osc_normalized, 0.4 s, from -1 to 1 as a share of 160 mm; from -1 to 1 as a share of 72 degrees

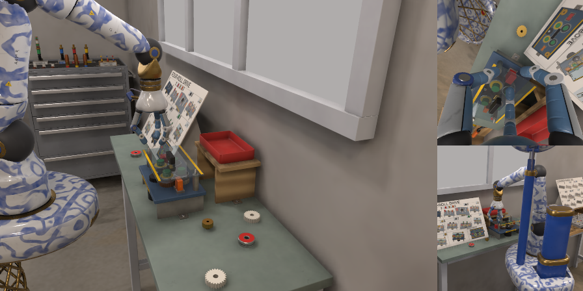R 365 203 142, 1 0 -100, 90 44 1, 42, tips 0 -29 146, 25 14 146, -25 14 146. Base. Camera 567 -746 502, -1 93 -37, 100 2 2

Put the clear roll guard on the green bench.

[0.154, -0.231, 0.080, 0.006, 0.001, -0.542, 0.41, 0.000, 0.000, 0.000, 0.000, 0.000, 0.000, 0.000, 0.000, 0.000, 0.000, 0.000, 0.000]
